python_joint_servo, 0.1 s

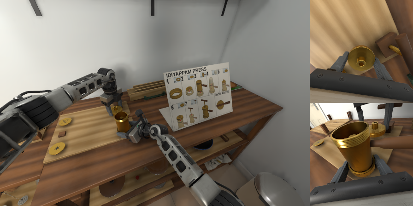R joints 28 -11 -40 68 -129 41 -45, 483 215 28, 31 86 -41, 94 -34 0, 69. L joints 72 31 -69 50 -109 89 88, 586 301 55, 0 0 -100, 95 -31 0, 70. Torso joints 394. Base. Camera 126 12 480, 79 11 -61, 14 -99 0
right.servo_j([0.492, -0.193, -0.705, 1.194, -2.252, 0.719, -0.789])
right.gripper.move(0.069)
left.servo_j([1.264, 0.549, -1.205, 0.876, -1.904, 1.553, 1.537])
left.gripper.move(0.070)
torso.move(0.394)
base.move(0.000, 0.000, 0.000)

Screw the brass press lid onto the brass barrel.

right.servo_j([0.492, -0.193, -0.706, 1.194, -2.252, 0.720, -0.788])
right.gripper.move(0.059)
left.servo_j([1.329, 0.574, -1.182, 0.938, -1.892, 1.650, 1.719])
left.gripper.move(0.059)
